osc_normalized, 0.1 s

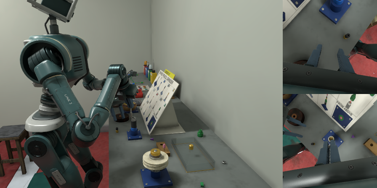R 362 -66 975, 24 42 -88, 87 -50 1, 5. L 295 80 854, 25 -44 -86, -87 -50 0, 41. Base. Camera 356 -1069 1320, 6 96 -28, 100 -7 -3

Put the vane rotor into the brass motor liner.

[0.000, 0.000, 0.000, 0.000, 0.000, 0.000, 1.00, 0.000, 0.000, 0.000, 0.000, 0.000, 0.000, 0.26, 0.000, 0.000, 0.000]
